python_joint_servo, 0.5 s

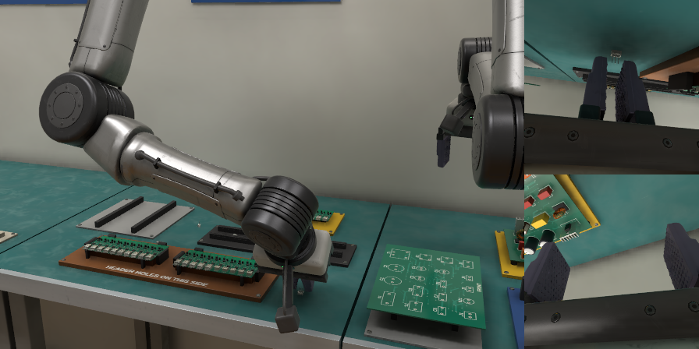R joints -31 4 -3 138 -1 -99 20, 215 -239 953, 13 -4 -99, 26 97 0, 94. L joints -21 15 -94 91 -62 -86 104, -48 -5 828, 64 -1 -77, 1 100 0, 13. Torso joints 541. Base. Camera -724 -172 1186, 91 31 -28, 32 -95 0
right.servo_j([-0.545, 0.074, -0.050, 2.403, -0.011, -1.732, 0.345])
right.gripper.move(0.094)
left.servo_j([-0.374, 0.266, -1.643, 1.585, -1.090, -1.506, 1.818])
left.gripper.move(0.013)
torso.move(0.541)
base.move(0.000, 0.000, 0.000)

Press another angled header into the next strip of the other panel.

left.servo_j([-0.373, 0.265, -1.642, 1.585, -1.090, -1.506, 1.817])
left.gripper.move(0.007)
